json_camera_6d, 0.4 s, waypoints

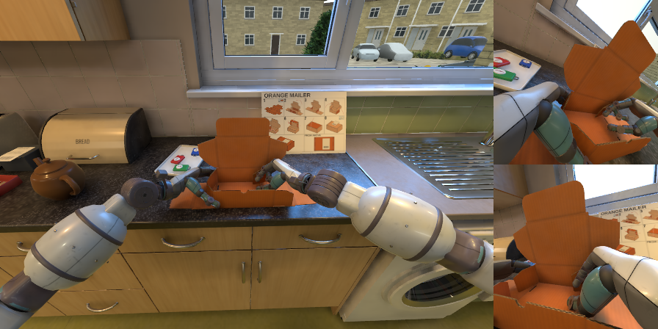R 48 68 704, -69 46 56, -3 -79 61, 10, tips 22 34 153, 24 76 154, 9 54 92. L -101 88 687, 88 40 26, -2 57 -82, 119, tips 23 16 149, 29 -138 146, 7 -137 153. Base. Head 0 34. Camera 489, 0 -83 -56
{"right": {"position": [0.048, 0.068, 0.704], "rotation": [-0.725, -0.402, -0.560, -0.035, -0.790, 0.612], "gripper": 0.010, "thumb": [0.022, 0.034, 0.153], "index": [0.024, 0.076, 0.154], "middle": [0.009, 0.054, 0.092]}, "left": {"position": [-0.101, 0.088, 0.687], "rotation": [0.478, -0.715, -0.509, -0.017, 0.572, -0.820], "gripper": 0.119, "thumb": [0.023, 0.016, 0.149], "index": [0.029, -0.138, 0.146], "middle": [0.007, -0.137, 0.153]}, "base": [0.000, 0.000, 0.000], "head": [-0.001, 0.593]}

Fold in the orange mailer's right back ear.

{"right": {"position": [0.065, 0.074, 0.687], "rotation": [-0.722, -0.499, -0.479, -0.038, -0.663, 0.747], "gripper": 0.014, "thumb": [0.022, 0.034, 0.153], "index": [0.023, 0.082, 0.155], "middle": [0.009, 0.055, 0.093]}, "left": {"position": [-0.099, 0.093, 0.688], "rotation": [0.479, -0.721, -0.501, -0.032, 0.556, -0.830], "gripper": 0.118, "thumb": [0.018, -0.004, 0.152], "index": [0.029, -0.129, 0.149], "middle": [0.006, -0.116, 0.155]}, "base": [0.000, 0.000, 0.000], "head": [-0.003, 0.593]}
